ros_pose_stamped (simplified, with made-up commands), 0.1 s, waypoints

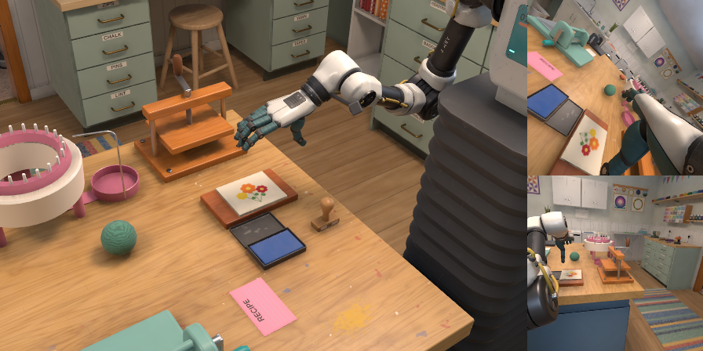R 442 -300 154, 31 -14 -94, 95 1 31, 96, tips 15 -36 106, 21 130 107, 4 130 108, -13 131 105, -30 123 86. Camera 1086 591 946, -45 -64 -62, -83 56 2
pose: {position: {x: 0.4419, y: -0.3004, z: 0.1540}, orientation: {x: 0.702, y: 0.691, z: 0.060, w: 0.162}}
gripper: {position: 0.0960}
thumb: {thumb_x: 0.0151, thumb_y: -0.0362, thumb_z: 0.1062}
index: {index_x: 0.0211, index_y: 0.1299, index_z: 0.1068}
middle: {middle_x: 0.0041, middle_y: 0.1299, middle_z: 0.1083}
ring: {ring_x: -0.0128, ring_y: 0.1310, ring_z: 0.1045}
little: {little_x: -0.0300, little_y: 0.1229, little_z: 0.0860}

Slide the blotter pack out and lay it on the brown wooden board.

finished: true
